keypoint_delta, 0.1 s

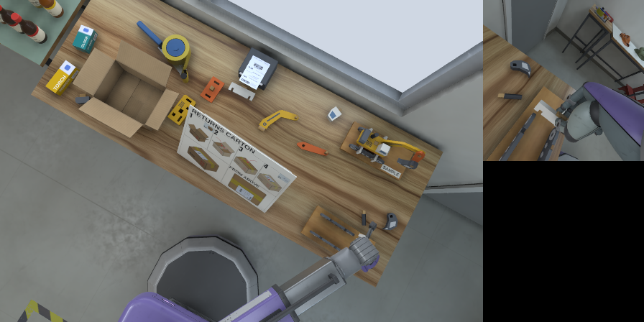R 416 1288 -175, -21 97 14, 79 25 -56, 6, tips 16 40 121, 23 61 122, 6 60 122, -8 29 67, -17 31 59. Base. Camera 1416, 1 99 10, 100 -1 0

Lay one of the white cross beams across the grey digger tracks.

R450500528548512477541501484t500502499i499498499m500498499r500499499l501500501 B500500500
